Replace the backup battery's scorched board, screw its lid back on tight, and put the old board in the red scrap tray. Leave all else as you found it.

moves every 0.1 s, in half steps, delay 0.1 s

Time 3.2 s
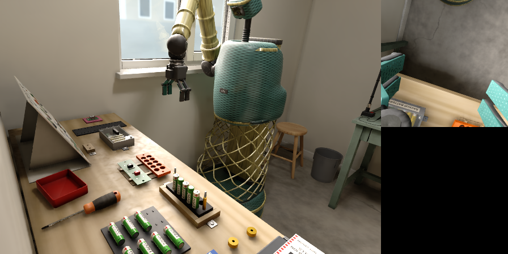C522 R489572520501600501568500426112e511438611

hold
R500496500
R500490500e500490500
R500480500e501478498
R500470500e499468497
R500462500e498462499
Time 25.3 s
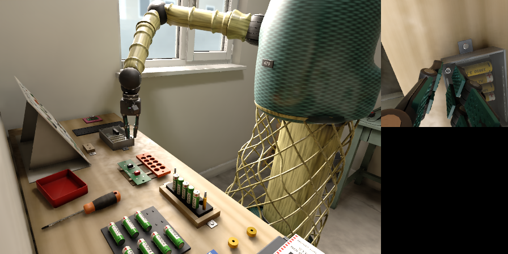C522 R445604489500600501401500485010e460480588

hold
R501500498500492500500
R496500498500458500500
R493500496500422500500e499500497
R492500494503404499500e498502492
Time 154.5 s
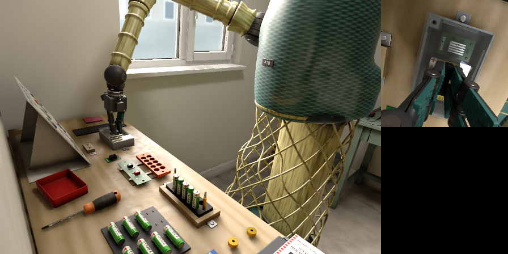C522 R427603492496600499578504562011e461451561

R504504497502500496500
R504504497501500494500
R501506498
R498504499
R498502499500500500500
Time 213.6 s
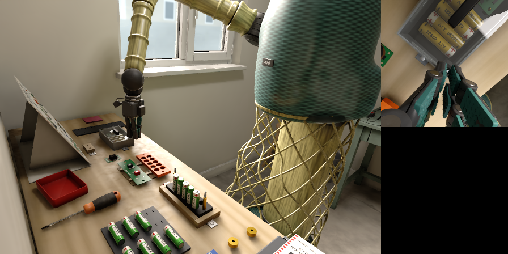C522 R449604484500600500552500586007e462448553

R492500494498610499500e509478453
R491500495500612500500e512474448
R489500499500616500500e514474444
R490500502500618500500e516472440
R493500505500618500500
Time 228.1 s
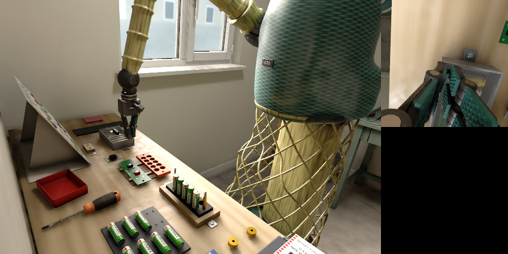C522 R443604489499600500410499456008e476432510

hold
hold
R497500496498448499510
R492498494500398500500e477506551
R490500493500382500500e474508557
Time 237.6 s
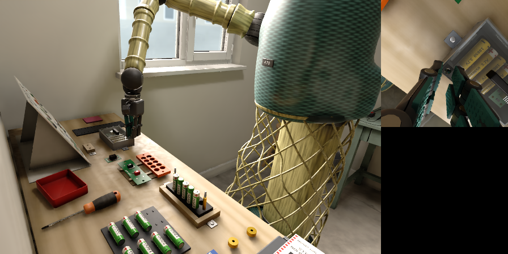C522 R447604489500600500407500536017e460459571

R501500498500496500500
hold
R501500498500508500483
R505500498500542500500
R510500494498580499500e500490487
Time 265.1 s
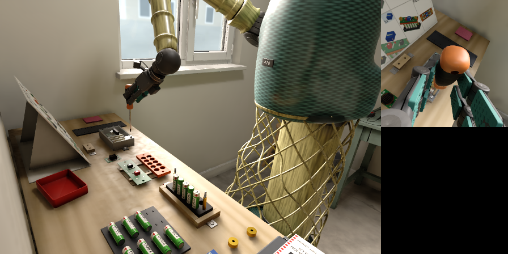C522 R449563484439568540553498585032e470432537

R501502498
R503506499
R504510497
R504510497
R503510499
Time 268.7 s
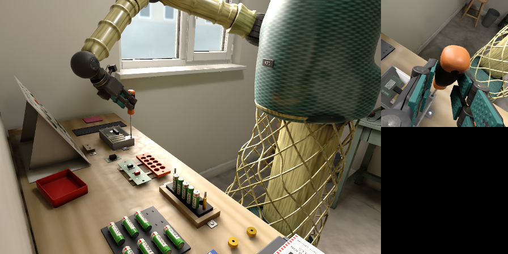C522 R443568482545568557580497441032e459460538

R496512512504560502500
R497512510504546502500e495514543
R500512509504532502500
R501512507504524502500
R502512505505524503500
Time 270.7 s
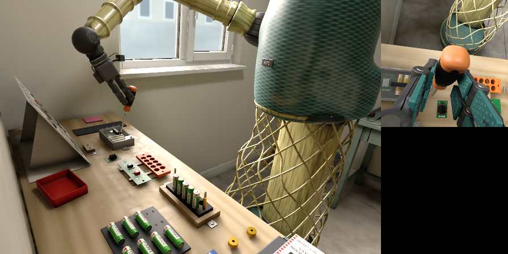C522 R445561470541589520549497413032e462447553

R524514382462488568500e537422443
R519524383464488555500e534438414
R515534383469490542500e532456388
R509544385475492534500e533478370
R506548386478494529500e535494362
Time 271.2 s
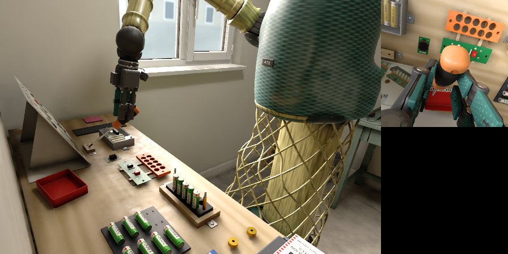C522 R450567439486598490558500419032e471429534

R504550386479494527500e534510364
R503550388479494527500e522532382
R503552388479494527500e498564415
R502554390480494525500
R496560405482494522500
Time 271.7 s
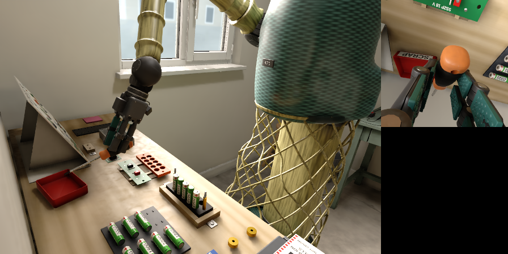C522 R452581409463588470563500422032e478436501

R492566421484496517500
R487574448490498510500
R482578470494500506500
R485570485496500503500
R490558493e492554489
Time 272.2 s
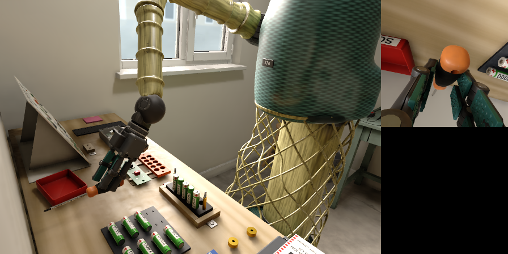C522 R449599390454579460566500424032e472462491

R495538497
R500520500
R499508502
hold
hold
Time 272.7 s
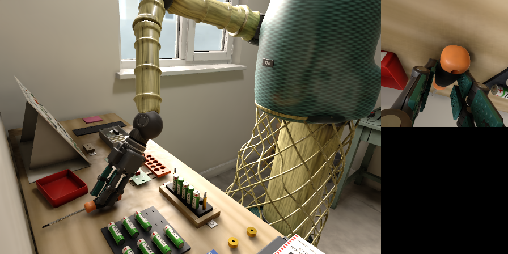C522 R448609389453579459566500425032e471471490

hold
hold
R500504500
R500508500
R500510500
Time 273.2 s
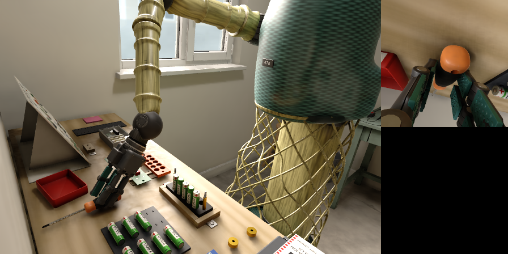C522 R448609389453579459565500424032e470471490

R501510498
R500498500
hold
R500500500
hold
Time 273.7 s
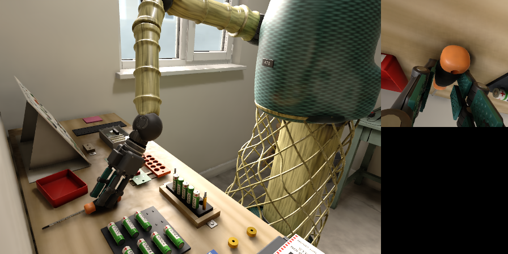C522 R448610389453579459565500424032e470472490

hold
hold
R501500498500500500522
hold
hold
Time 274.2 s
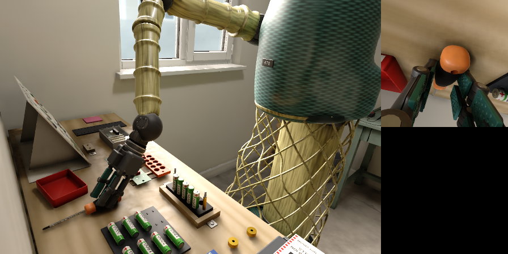C522 R448610389454579459565500424037e470472490

hold
hold
R500492500
R500484500
R500464500
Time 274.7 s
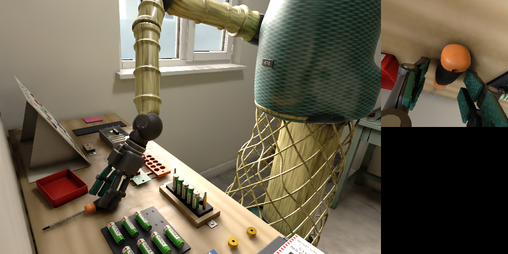C522 R448609389453579459565500424054e470472490

R501442503
R497434519504500497500
R493442544509500491500
R486460574514500482500
R481482601519502476497
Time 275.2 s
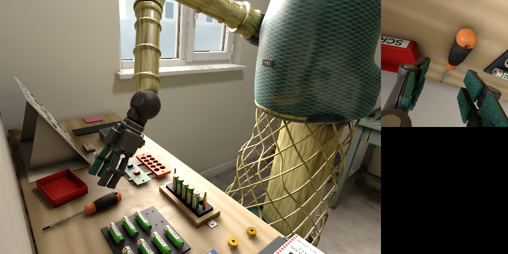C522 R447595395457582463565500424054e472457494

R477496612522502475500e511438531
R477500608522502475500e497462544
R479504609522502475500e475490573
R478504618523502474500e453516613
R475504627525502470500e447536635
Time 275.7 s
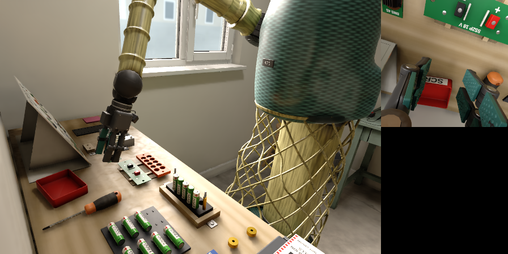C522 R441594425476595480564500423051e471444506

R475508627525502470500e453544627
R478514613521500473500
R486526578515500481500
R493538548511500488500
R498536521
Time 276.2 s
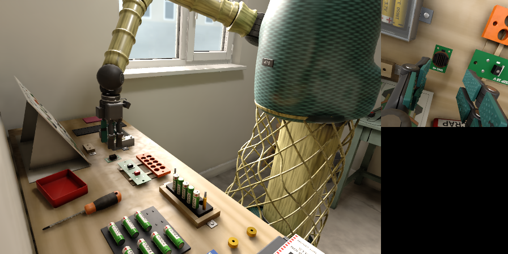C522 R435598452498600497564499423051e461453535

R499528506
R500512500
hold
R500500500
hold
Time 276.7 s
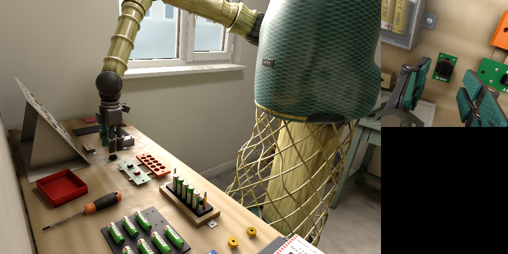C522 R435602454499600499564500423051e460458534

hold
R501500498500500500493
R501504498e498508504
R500512500500502500485
R499522502
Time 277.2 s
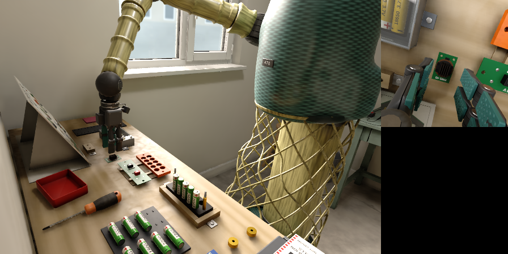C522 R435603454500600499564500423041e459458535

R500530500
R501532498500500500497
R500530500
R500522500
R500512500
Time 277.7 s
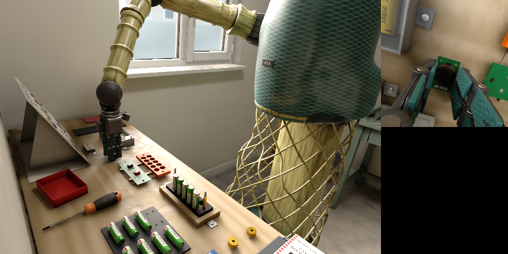C522 R435611454500600500563500422032e458463532

R500504500
hold
R503500499500500500468
Re498504504
hold
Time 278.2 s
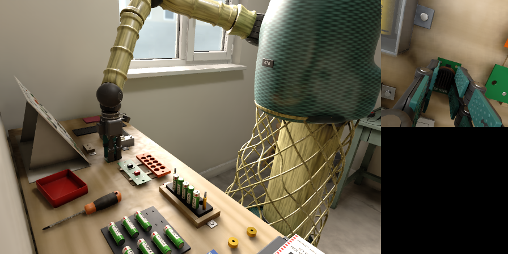C522 R435612454500600499563500422017e458465531

hold
R500498500
R500492500
R500484500
R501474498
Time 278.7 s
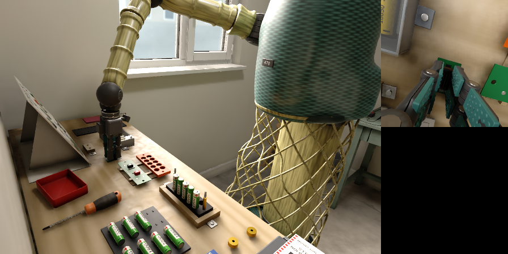C522 R435611454500600499563500422015e458464532

R501468498
R500472500
R500482500
R500490500
hold
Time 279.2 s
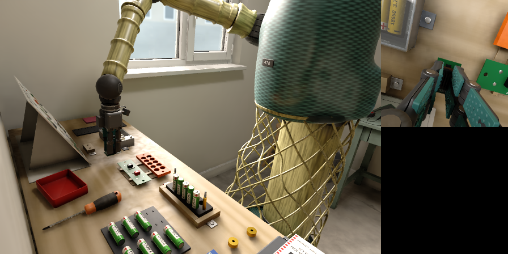C522 R435605454500600499563500422015e459460533

hold
hold
R500488491e500500500
R500476482e503492495
R501462464e506486485
R500454445e507488474
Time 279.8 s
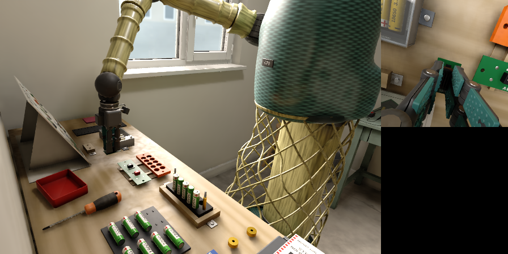C522 R435602452500600499563500422015e459458533

R491460423502496501500e506504455
R484476406502492501500
R476492397500490500500
R466498394500490500500
R451502404499490502500e504560432
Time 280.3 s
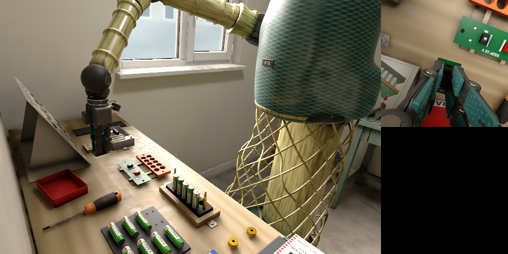C522 R432594430500600500567500426015e461461520

R437504414499490502500e504570441
R429506428497490501500
R430508440499490502500
R447506458498494504500
R468502471498496504500
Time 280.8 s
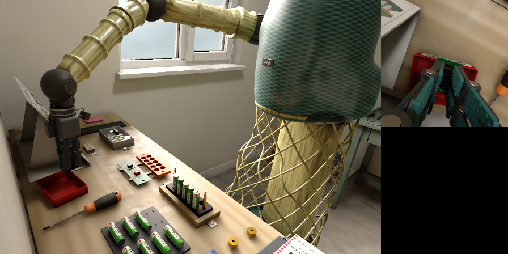C522 R415595408501600500574499433015e464480502

R483500489
hold
R499500502
hold
R501500498
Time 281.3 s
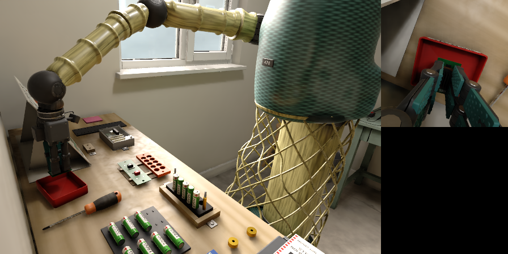C522 R411596404500600499575500434015e465484498

R500508496
R501518494
R502532492
R503542490e504538488
R504546493
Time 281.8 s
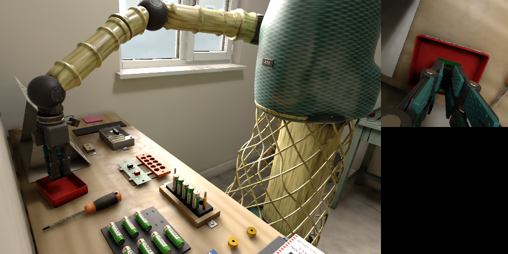C522 R411600403500600500575500434015e466487496

R502542496
R498526499
R502518501
R500508500
hold
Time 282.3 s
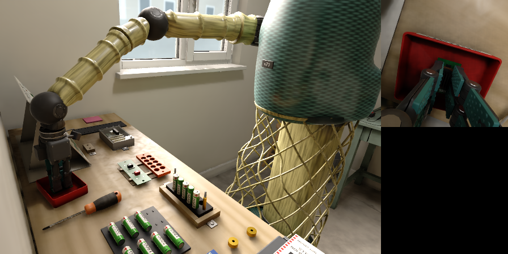C522 R411609402500600499575500434015e466495493

hold
hold
R503500499
R503506499
R500510500
R500512500
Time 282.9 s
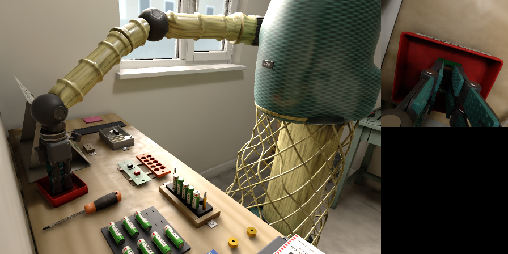C522 R412611402500600499575500434015e467495493

R500512500
R500500500
hold
hold
hold
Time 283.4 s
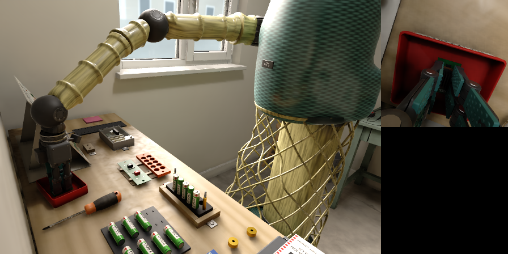C522 R411612402500600499575500434015e467496493

hold
hold
R500500500500500500519
hold
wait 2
R502498501
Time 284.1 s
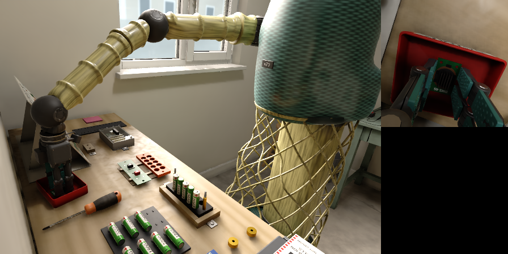C522 R411612402500600499575500434034e467496493

R502492501
R500484500
R501466498
R501446498
R502426501
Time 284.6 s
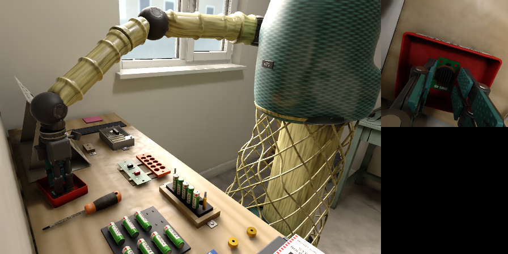C522 R411608402500600499575500434034e466493493

R507416504500500500513e494438520
R521412511e494424533
R542414520501500498532e495414543
R564414529e500400552
R581416539500500500520e502394560
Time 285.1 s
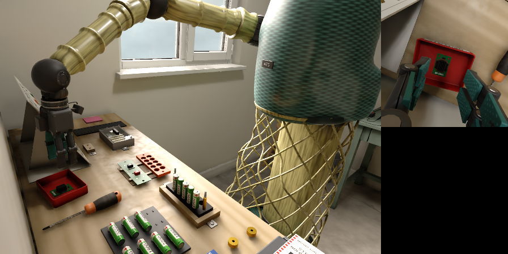C522 R416586404499600499575500434063e465473501

R587420542
R585426541501500498512
R566442533
R545460522e508460532
R524480510e501484519
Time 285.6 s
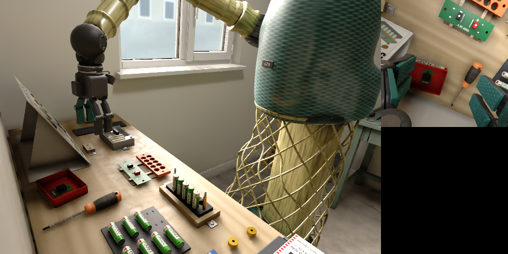C522 R437565415498600499575501434090e468446515

R509496505e499498506
Re500500500
R501500498
hold
hold
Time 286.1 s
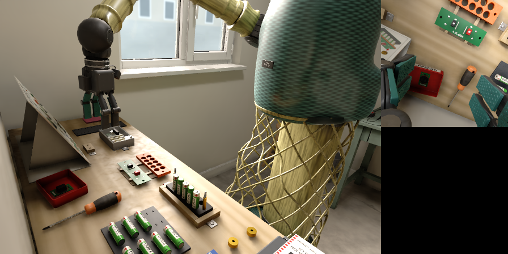C522 R440563417499600500575500434090e468444517

hold
hold
hold
hold
hold
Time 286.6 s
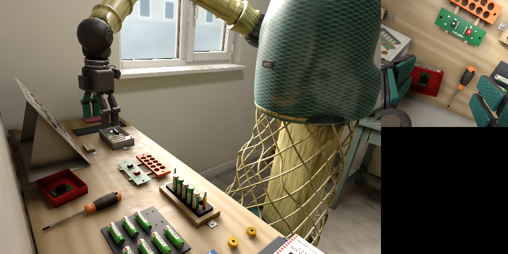C522 R440563417499600500575500434090e468444517

hold
hold
hold
hold
hold
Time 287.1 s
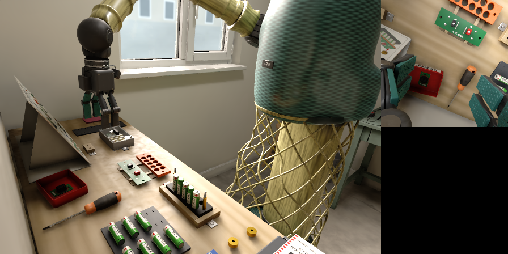C522 R440563417499600500575500434090e468444517

done
